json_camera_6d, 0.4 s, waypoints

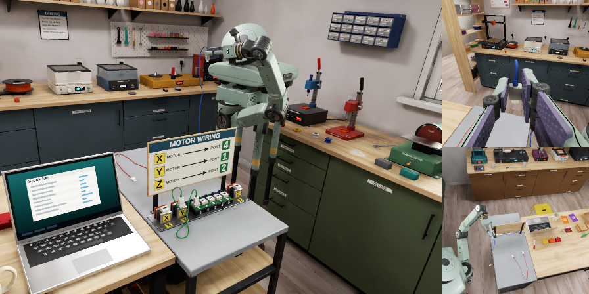R -42 -396 1381, -80 -9 60, 60 -25 76, 17. Base. Camera 704, 9 -92 -38
{"arm": {"position": [-0.042, -0.396, 1.381], "rotation": [-0.081, -0.962, -0.259, 0.600, -0.254, 0.758], "gripper": 0.017}, "base": [0.000, 0.000, 0.000]}

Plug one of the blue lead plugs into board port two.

{"arm": {"position": [-0.042, -0.459, 1.457], "rotation": [-0.049, -0.953, -0.300, 0.544, -0.277, 0.792], "gripper": 0.000}, "base": [0.000, 0.000, 0.000]}
